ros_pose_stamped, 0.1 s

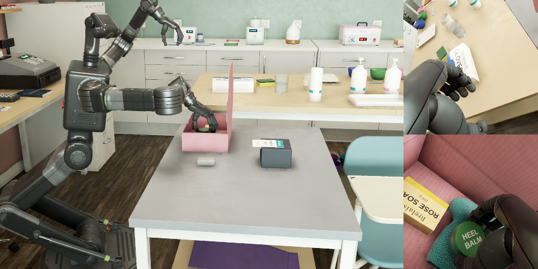R 507 -154 46, 0 0 -100, 94 -34 0, 46, tips 16 17 124, 21 78 126, 3 77 125, -12 72 122, -27 74 109. L 446 310 363, 0 0 -100, -99 17 0, 45, tips 15 -17 124, 21 -77 125, 4 -77 125, -12 -77 122, -27 -79 109. Base. Camera 107 -1921 651, 20 92 -32, 98 -22 -1
right_pose: {position: {x: 0.5065, y: -0.1538, z: 0.0463}, orientation: {x: -0.817, y: -0.577, z: -0.001, w: 0.002}}
right_gripper: {position: 0.0458}
right_thumb: {thumb_x: 0.0160, thumb_y: 0.0170, thumb_z: 0.1243}
right_index: {index_x: 0.0212, index_y: 0.0782, index_z: 0.1256}
right_middle: {middle_x: 0.0032, middle_y: 0.0774, middle_z: 0.1252}
right_ring: {ring_x: -0.0124, ring_y: 0.0723, ring_z: 0.1220}
right_little: {little_x: -0.0273, little_y: 0.0744, little_z: 0.1092}
left_pose: {position: {x: 0.4463, y: 0.3095, z: 0.3627}, orientation: {x: -0.644, y: 0.765, z: -0.002, w: 0.001}}
left_gripper: {position: 0.0454}
left_thumb: {thumb_x: 0.0150, thumb_y: -0.0166, thumb_z: 0.1243}
left_index: {index_x: 0.0208, index_y: -0.0771, index_z: 0.1254}
left_middle: {middle_x: 0.0038, middle_y: -0.0769, middle_z: 0.1250}
left_ring: {ring_x: -0.0125, ring_y: -0.0771, ring_z: 0.1217}
left_little: {little_x: -0.0273, little_y: -0.0791, little_z: 0.1092}
base: {forward: 0.0000, left: 0.0000, turn_left: 0.000}

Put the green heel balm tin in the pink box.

right_pose: {position: {x: 0.5069, y: -0.1540, z: 0.0453}, orientation: {x: -0.817, y: -0.577, z: 0.000, w: 0.002}}
right_gripper: {position: 0.0313}
right_thumb: {thumb_x: 0.0161, thumb_y: 0.0200, thumb_z: 0.1243}
right_index: {index_x: 0.0212, index_y: 0.0762, index_z: 0.1256}
right_middle: {middle_x: 0.0031, middle_y: 0.0763, middle_z: 0.1252}
right_ring: {ring_x: -0.0124, ring_y: 0.0730, ring_z: 0.1221}
right_little: {little_x: -0.0276, little_y: 0.0746, little_z: 0.1092}
left_pose: {position: {x: 0.4464, y: 0.3094, z: 0.3627}, orientation: {x: -0.644, y: 0.765, z: -0.001, w: 0.001}}
left_gripper: {position: 0.0452}
left_thumb: {thumb_x: 0.0149, thumb_y: -0.0163, thumb_z: 0.1244}
left_index: {index_x: 0.0208, index_y: -0.0779, index_z: 0.1247}
left_middle: {middle_x: 0.0038, middle_y: -0.0768, middle_z: 0.1250}
left_ring: {ring_x: -0.0125, ring_y: -0.0772, ring_z: 0.1217}
left_little: {little_x: -0.0278, little_y: -0.0786, little_z: 0.1098}
